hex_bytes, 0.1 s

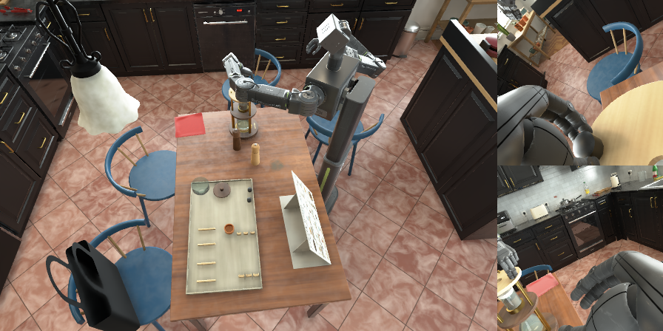R 378 1069 1621, -53 50 -68, -79 0 62, 27, tips 13 20 105, 18 59 106, 3 59 106, -11 60 102, -23 61 92. L -12 1169 1451, 0 100 0, -89 0 -46, 19, tips 12 -23 104, 20 -55 105, 6 -54 105, -8 -36 47, -18 -35 43. Base. Camera 1516, 0 81 58, 100 0 0

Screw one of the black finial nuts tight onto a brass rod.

800800800800800800A9E8008008008008008008008008008008008008008008008008008007FE80260EC3080081A8008008008008007EF800800800800800800800800800800
